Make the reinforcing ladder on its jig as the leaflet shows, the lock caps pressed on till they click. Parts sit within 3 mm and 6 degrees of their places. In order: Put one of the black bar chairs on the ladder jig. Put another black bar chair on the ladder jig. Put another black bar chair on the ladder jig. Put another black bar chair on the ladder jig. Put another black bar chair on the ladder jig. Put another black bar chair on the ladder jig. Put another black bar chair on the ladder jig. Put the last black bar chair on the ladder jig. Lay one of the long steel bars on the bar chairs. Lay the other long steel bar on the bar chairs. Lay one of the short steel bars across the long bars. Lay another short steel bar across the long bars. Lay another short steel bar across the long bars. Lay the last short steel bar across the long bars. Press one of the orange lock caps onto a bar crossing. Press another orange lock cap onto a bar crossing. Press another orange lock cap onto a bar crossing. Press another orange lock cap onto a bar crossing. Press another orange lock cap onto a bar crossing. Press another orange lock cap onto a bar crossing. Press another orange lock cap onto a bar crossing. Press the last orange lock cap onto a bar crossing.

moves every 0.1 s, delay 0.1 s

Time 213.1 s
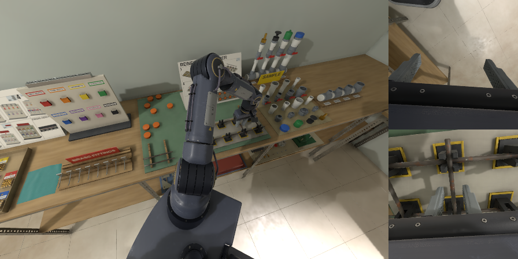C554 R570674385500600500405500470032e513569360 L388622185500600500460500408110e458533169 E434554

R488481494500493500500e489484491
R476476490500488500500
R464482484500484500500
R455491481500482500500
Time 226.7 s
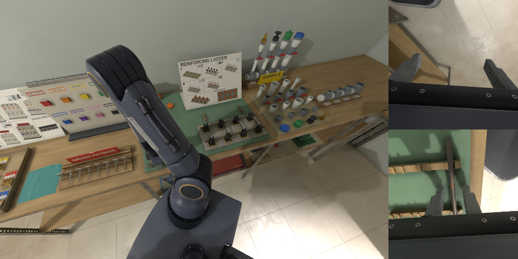C554 R457681328500600500531500405032e463545320 L388623185500600500460500408110e459533169 E434554

hold
hold
hold
hold
hold
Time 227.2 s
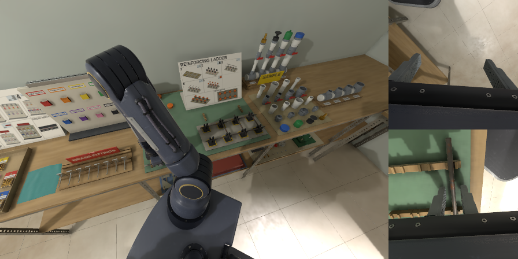C554 R457681328500600500531500405010e462545320 L388623185500600500460500408110e458533169 E434554

hold
hold
R502490501
R504475502
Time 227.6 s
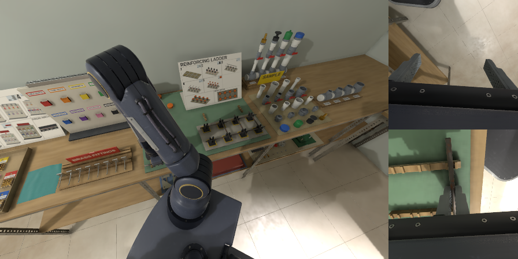C554 R457680328500600500531500405007e464544319 L388623185500600500460500408110e459533169 E434554

R509466505500504501500
R515467508500512500500
R522476513500518500500e525485483
R526485516500520499500e519491493
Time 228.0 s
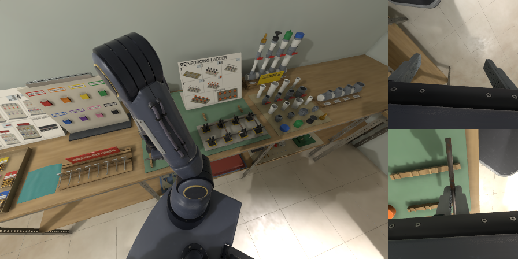C554 R463667331499600500517500401007e476535310 L388623185500600500460500408110e458533169 E434554

R529492518500520499500e516496503
R531496519500521500500e514498508
R532499519500521500500e512500511
R531500519500520500500
